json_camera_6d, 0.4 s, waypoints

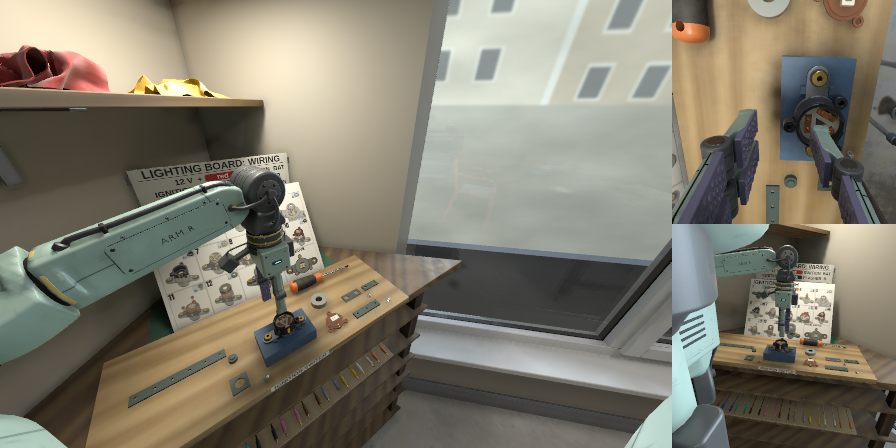R -129 159 483, 0 89 47, 59 38 -72, 40. Base. Camera 484, 0 -88 -47
{"arm": {"position": [-0.129, 0.159, 0.483], "rotation": [0.809, -0.273, 0.521, 0.588, 0.376, -0.716], "gripper": 0.040}, "base": [0.000, 0.000, 0.000]}

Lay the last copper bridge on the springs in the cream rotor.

{"arm": {"position": [-0.130, 0.177, 0.493], "rotation": [0.809, -0.273, 0.520, 0.588, 0.376, -0.716], "gripper": 0.040}, "base": [0.000, 0.000, 0.000]}
